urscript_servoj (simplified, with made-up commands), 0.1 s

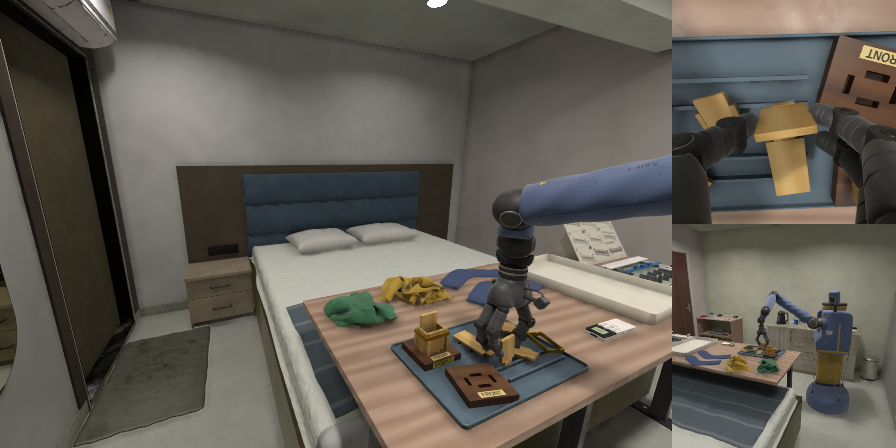R joints 15 124 -28 113 -70 28 29, 425 -742 74, -5 3 -100, 25 97 2, 52, tips 0 -36 176, 15 34 178, -15 44 178. Torso joints 456. Base. Head -32 13. Camera 131 -57 525, 83 -51 -22, -52 -85 0
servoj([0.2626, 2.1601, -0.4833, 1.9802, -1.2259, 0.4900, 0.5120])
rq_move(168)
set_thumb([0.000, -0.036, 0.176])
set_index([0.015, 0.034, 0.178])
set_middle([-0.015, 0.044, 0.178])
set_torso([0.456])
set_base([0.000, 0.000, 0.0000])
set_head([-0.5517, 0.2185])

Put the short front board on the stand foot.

servoj([0.2788, 2.2160, -0.4829, 2.0455, -1.1723, 0.5055, 0.6267])
rq_move(193)
set_thumb([0.000, -0.025, 0.173])
set_index([0.015, 0.017, 0.174])
set_torso([0.454])
set_base([0.000, 0.000, -0.0001])
